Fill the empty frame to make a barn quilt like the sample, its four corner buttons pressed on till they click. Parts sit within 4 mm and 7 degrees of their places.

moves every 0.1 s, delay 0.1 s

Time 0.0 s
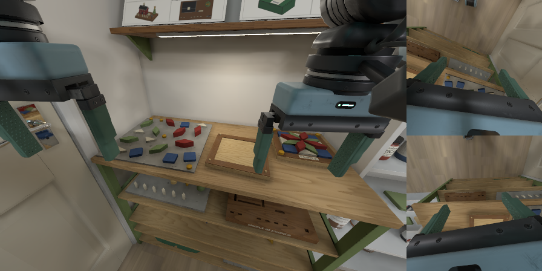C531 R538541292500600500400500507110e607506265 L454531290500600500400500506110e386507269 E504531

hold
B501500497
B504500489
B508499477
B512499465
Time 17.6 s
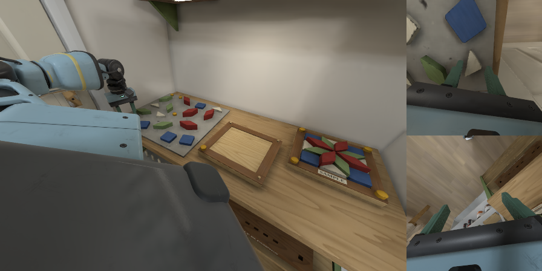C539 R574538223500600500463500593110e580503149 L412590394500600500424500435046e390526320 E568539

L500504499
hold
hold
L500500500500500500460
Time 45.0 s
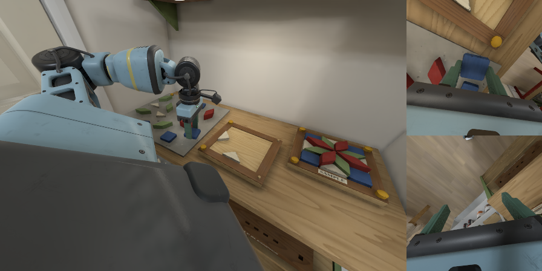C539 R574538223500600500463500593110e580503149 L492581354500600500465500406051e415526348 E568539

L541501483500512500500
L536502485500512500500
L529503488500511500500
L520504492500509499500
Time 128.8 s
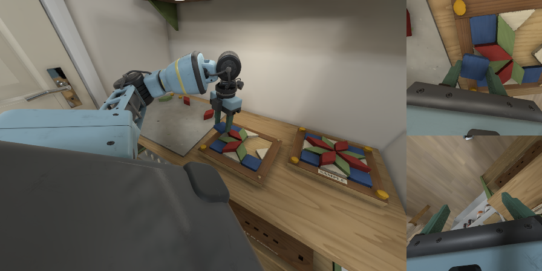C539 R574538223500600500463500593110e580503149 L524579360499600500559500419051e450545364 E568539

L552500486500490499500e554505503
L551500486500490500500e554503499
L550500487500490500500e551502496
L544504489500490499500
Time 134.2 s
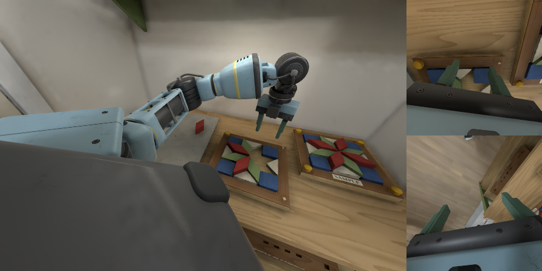C539 R574538223500600500463500593110e580503149 L559579351500600500579500439061e485545361 E568539

hold
hold
hold
L488500505500499500500
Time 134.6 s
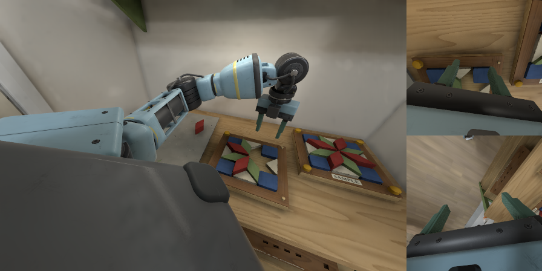C539 R574538223500600500463500593110e580503149 L559579351500600500579500439061e485545362 E568539

L475500510500497500500
L461500516500497500500
L453500520500497500489
L448500522500497500500
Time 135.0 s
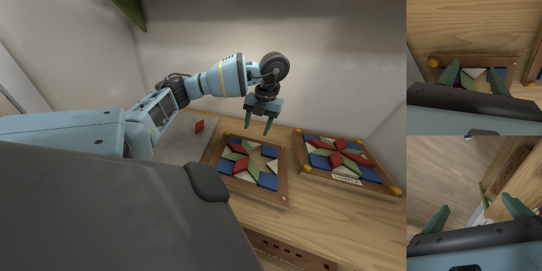C539 R574538223500600500463500593110e580503149 L544579357500600500582500443061e469545365 E568539

L448500522500497500500
L448500522500497501500
L448500521500497501500
L448500521500497500500
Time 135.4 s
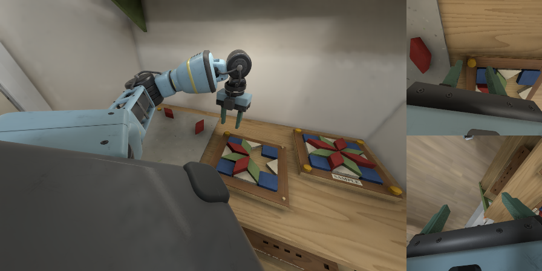C539 R574538223500600500463500593110e580503149 L521579367500600500584500446050e446543363 E568539

L448500522500497500500
L448500522500497500500
L448500522500497501500
L448500522500497501500e460494480
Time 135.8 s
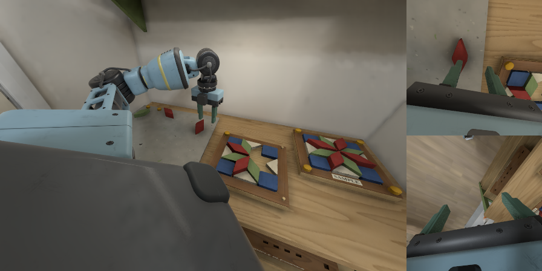C539 R574538223500600500463500593110e580503149 L501579375501600500586499450050e430540359 E568539

L448500522500496500500e464496479
L449500522500496500500e466497478
L449500522500497500500e471496479
L448500522500497500500e475497480
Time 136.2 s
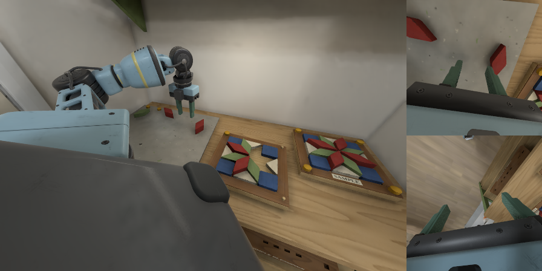C539 R574538223500600500463500593110e580503149 L476579386500600500589499455050e410538347 E568539

L448500522500497500500e477497480
L448500522500497501500e481497482
L448500522501497501500e484498484
L448500522501497501500e488499488
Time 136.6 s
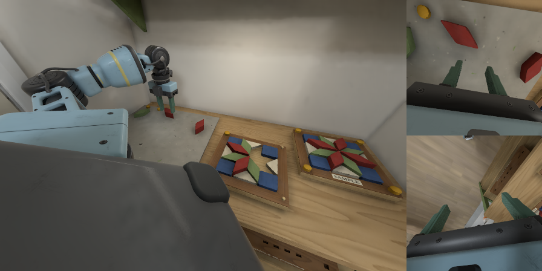C539 R574538223500600500463500593110e580503149 L454579395500600500591500459050e401537339 E568539

L449500522500497500500
L449500522500497500500
L449502522500496500500
L456505519501496501500e498502498
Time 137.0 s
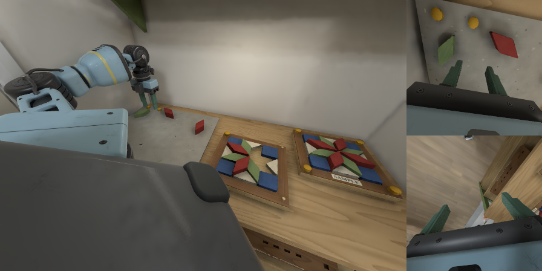C539 R574538223500600500463500593110e580503149 L434579403500600499593499462050e399536336 E568539

L465508515501497501500
L478510510500498500500
L487510506500498500500
L495506503
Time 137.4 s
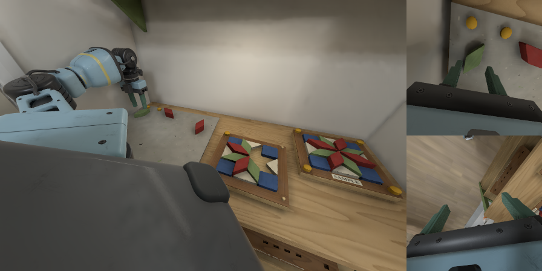C539 R574538223500600500463500593110e580503149 L420583409500600499594499467050e398537336 E568539

hold
hold
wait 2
L502510500
L503519501
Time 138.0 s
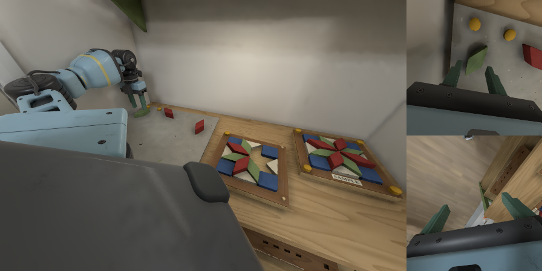C539 R574538223500600500463500593110e580503149 L420584409500600500594500467050e398537335 E568539

L502516501
L501508500
L500503499
hold
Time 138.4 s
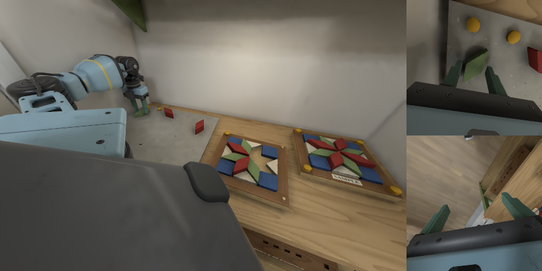C539 R574538223500600500463500593110e580503149 L421590409500600499594500467050e398538335 E568539

hold
L500500501500500500460
L500500500500500500460
L500500500500500500460
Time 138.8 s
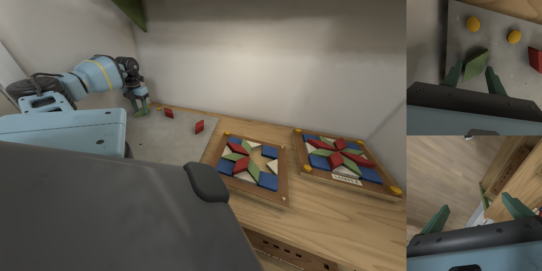C539 R574538223500600500463500593110e580503149 L421590410500600500594500467046e398538335 E568539

L500500500500500500490
L500500500500500500490
L500500500500500500490
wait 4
L500487500
L502475499e501496500
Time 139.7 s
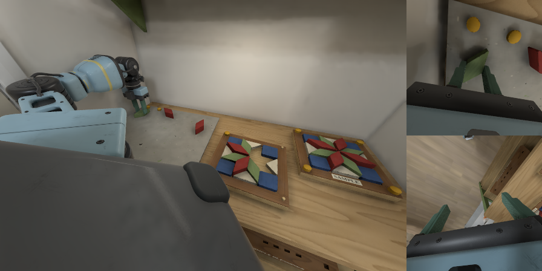C539 R574538223500600500463500593110e580503149 L421590410500600500594500467035e398538335 E568539

L514470491500503500500e500496500
L528473483500507500500e498496497
L538483476500509501500e498495497
L544494472500508500500e498490496
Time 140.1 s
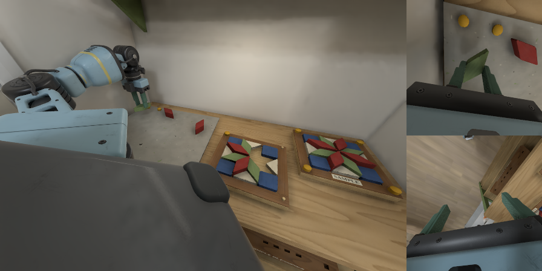C539 R574538223500600500463500593110e580503149 L429577405500600500592500461035e398536335 E568539

L547499470500508500500e500489498
L548501470499508499500e503493502
L548501471499509499500e506500507
L548501471499509500500e508502510
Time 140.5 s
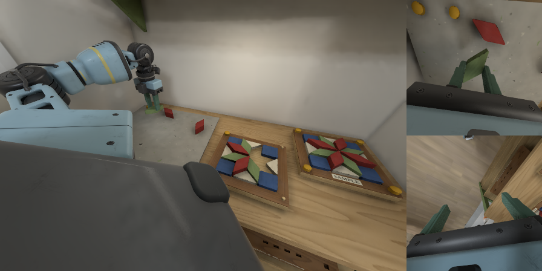C539 R574538223500600500463500593110e580503149 L449577392500600500587500450035e398532335 E568539

L548500471500508500500e511502513
L548500470500508499500e515503516
L547500470499508499500e517505518
L547500471499509500500
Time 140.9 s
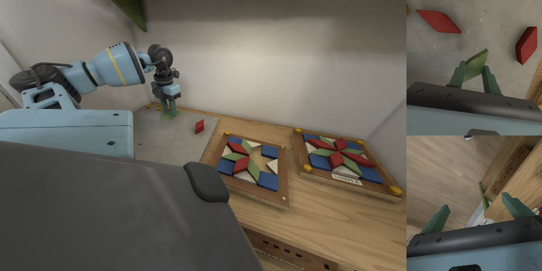C539 R574538223500600500463500593110e580503149 L469577379500600500580500440035e404534342 E568539

L547500472500509500500
L547501471500508500500
L547500471499508500500
L547500471499508500500
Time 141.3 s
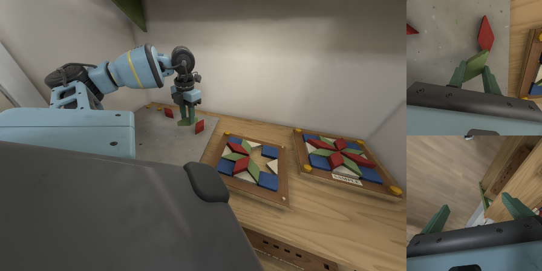C539 R574538223500600500463500593110e580503149 L490577367499600500571501430035e418536352 E568539

L547500471500508499500
L547500471500509499500
L547500471500509500500
L547500471500508500500e556513516
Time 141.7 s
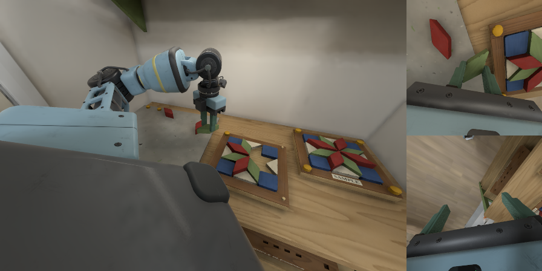C539 R574538223500600500463500593110e580503149 L508577356500600500563500422035e432540360 E568539

L547500471500508500500e556510512
L547500472500508500500
L547500472500508500500
L547500472499509499500
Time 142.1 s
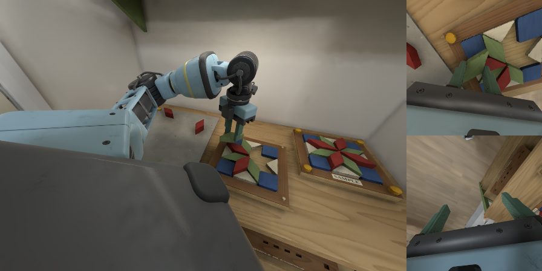C539 R574538223500600500463500593110e580503149 L528577343499600500553501415035e458545365 E568539

L540501475500509499500e547501495
L532502479500508499500e536494494
L523503486500507499500e521490496
L515504492500505500500
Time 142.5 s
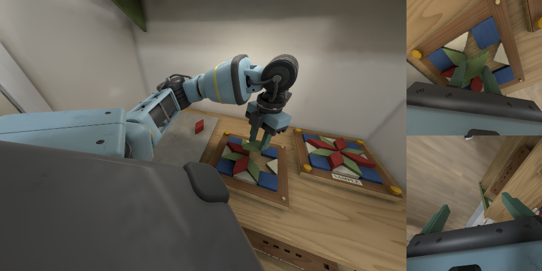C539 R574538223500600500463500593110e580503149 L547577332500600500541500409035e480545363 E568539

L507502496500503500500
hold
hold
hold
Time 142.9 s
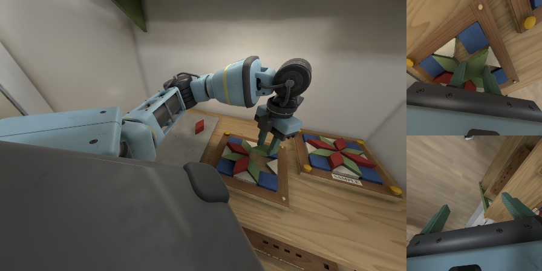C539 R574538223500600500463500593110e580503149 L550578330500600500537500407035e482544362 E568539

L502501498500501500500
L503503496
L502509497500501500500
L501514499
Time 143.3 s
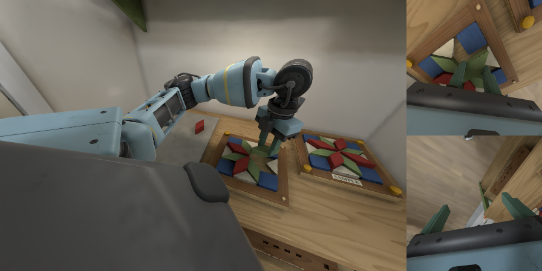C539 R574538223500600500463500593110e580503149 L550579329500600500536500407035e483545362 E568539

L500517500
L500517500
L501512500
L502506500
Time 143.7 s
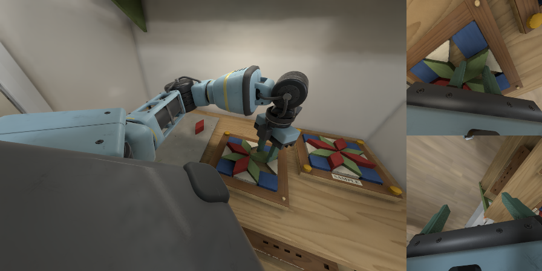C539 R574538223500600500463500593110e580503149 L550586329500600500536500407035e482548362 E568539

hold
L501501500
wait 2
L500501500500500500510
hold
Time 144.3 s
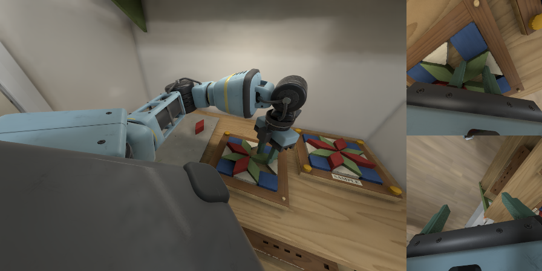C539 R574538223500600500463500593110e580503149 L551587329500600500536500407035e483548362 E568539

hold
hold
L500494500500499500504
L499483501500496500500
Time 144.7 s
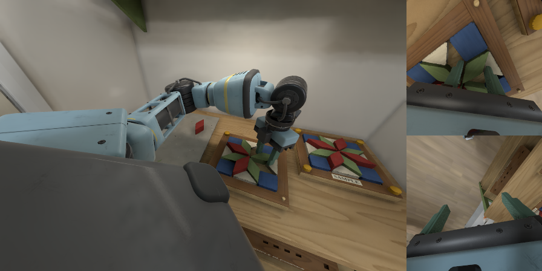C539 R574538223500600500463500593110e580503149 L551587329500600500536500407045e483548362 E568539

L491480508500494500500
L477485520500494500500
L466492530500494500500
L463497534500493500500
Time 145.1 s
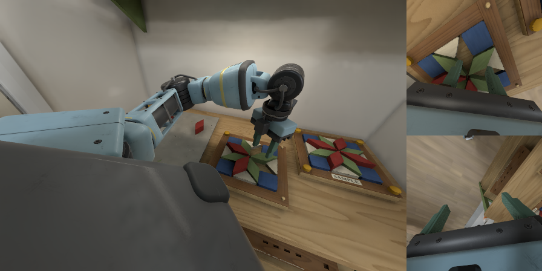C539 R574538223500600500463500593110e580503149 L546581333500600500542500409049e478546363 E568539

L463500534500493500500
L463501533500494500500
L463500533500494500500
L463500533500493501500
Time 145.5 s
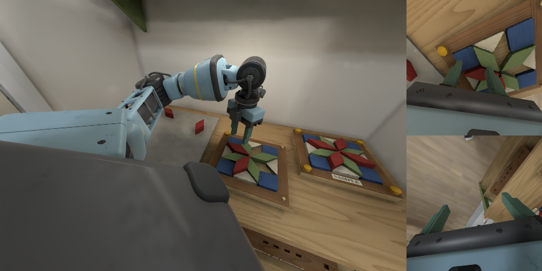C539 R574538223500600500463500593110e580503149 L528580349500600500552500414049e452544364 E568539

L463500533500493501500
L463500533500494500500
L463500533500494500500
L463501533500493500500
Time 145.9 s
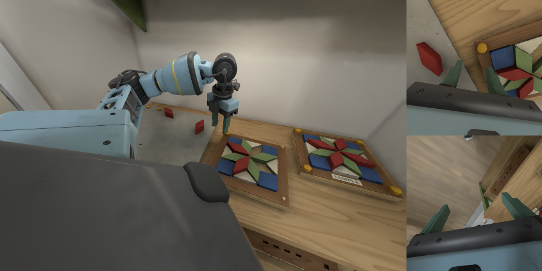C539 R574538223500600500463500593110e580503149 L512580364500600499560499420049e434541360 E568539

L466502531500493500500e470497489
L471505526501494500500e477500490
L479507519501494500500
L487508512500495501500
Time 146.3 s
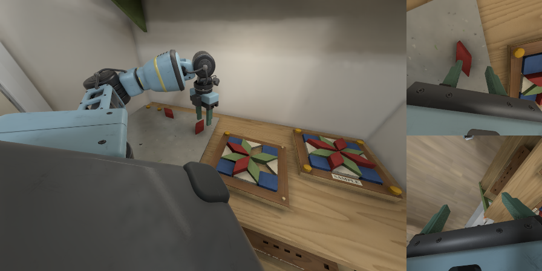C539 R574538223500600500463500593110e580503149 L499582376500600500567500426049e424541356 E568539

L493506506500497501500
hold
hold
L501500500
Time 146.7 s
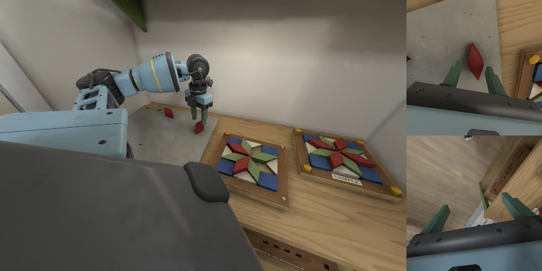C539 R574538223500600500463500593110e580503149 L496584378500600500570500429049e423540355 E568539

hold
hold
L501507499
L502513498
L501512499
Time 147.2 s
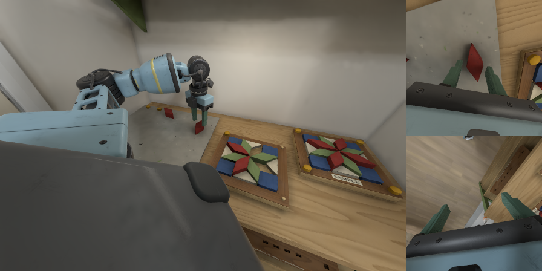C539 R574538223500600500463500593110e580503149 L496586378500600500570500429049e423540355 E568539

L500506500
L500502500
L500501500
L500501500500500500460
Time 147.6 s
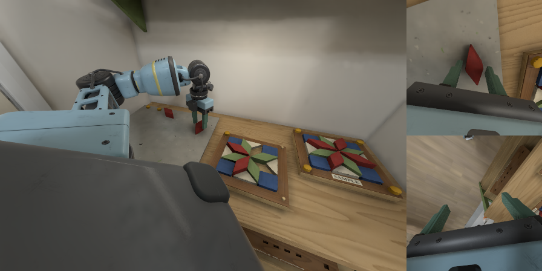C539 R574538223500600500463500593110e580503149 L496588378500600500570500429049e423540355 E568539

L500500500500500500460
L500500500500500500460
L500500500500500500464
hold
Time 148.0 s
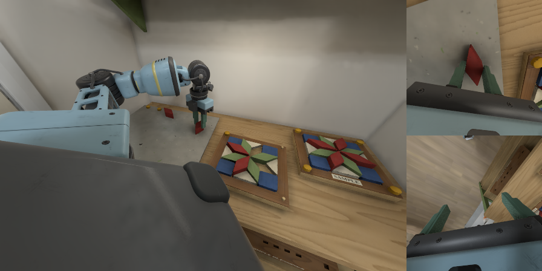C539 R574538223500600500463500593110e580503149 L496588378500600500570500429035e423540355 E568539

hold
L500488500
L502475498
L511470491500503500500
L523472482500507500500
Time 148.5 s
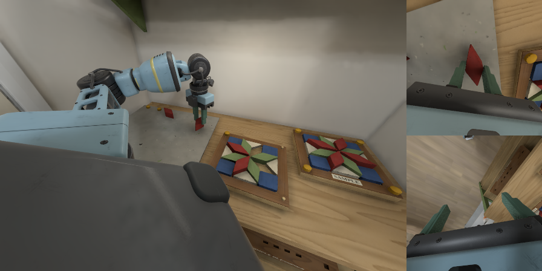C539 R574538223500600500463500593110e580503149 L497581377500600500570500428035e423540356 E568539

L534482473500508500500
L540493469500508500500
L542499467500508500500
L542500466499508500500
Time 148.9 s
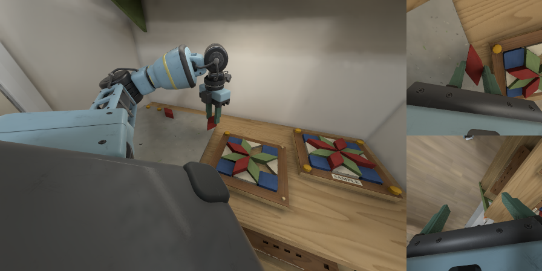C539 R574538223500600500463500593110e580503149 L515575364500600500560500420035e440542362 E568539

L542500466499508500500
L542500467500508500500e545502507
L542501467500508499500
L541500467500508499500
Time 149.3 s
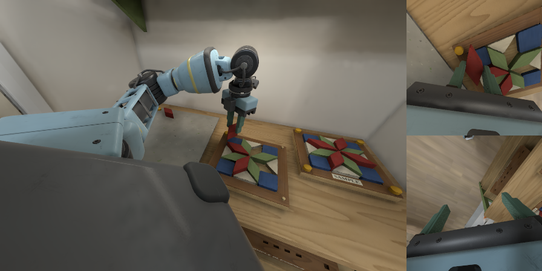C539 R574537223500600500463500593110e580503149 L533574349500600500549500413035e460543365 E568539

L536501471500508500500
L530502477500508500500
L521503484500507500500
L513504490500505500500
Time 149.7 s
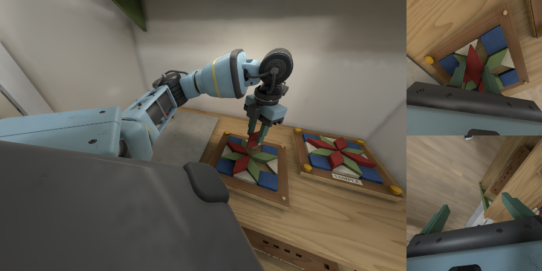C539 R574537223500600500463500593110e579503149 L545575339500600500540500408035e474543364 E568539

hold
L501501499
hold
hold
L501505500
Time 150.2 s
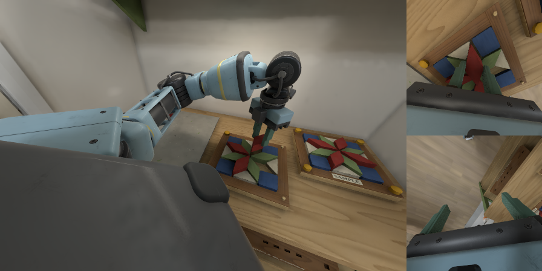C539 R574537223500600500463500593110e580503149 L547576338500600500537500407035e478544363 E568539

L501510500
L500513500
L500512501
L500512501
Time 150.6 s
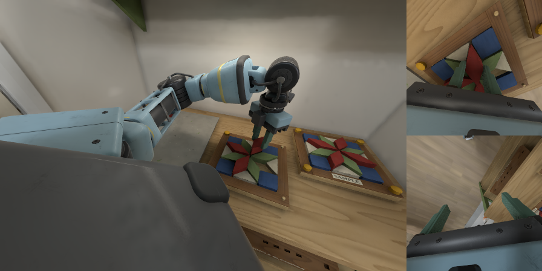C539 R574537223500600500463500593110e580503149 L547580338499600500537500407035e477546363 E568539

L500512500
L500509500
L500505500
L500502500
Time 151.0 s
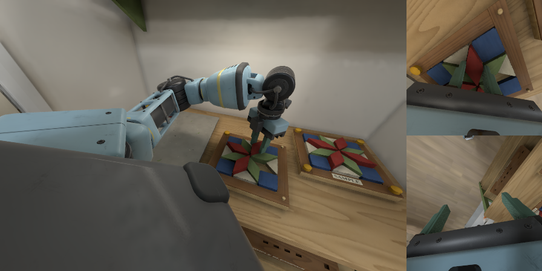C539 R574537223500600500463500593110e580503149 L547585338500600500537500407035e476547363 E568539

hold
hold
L500500500500500500510
hold
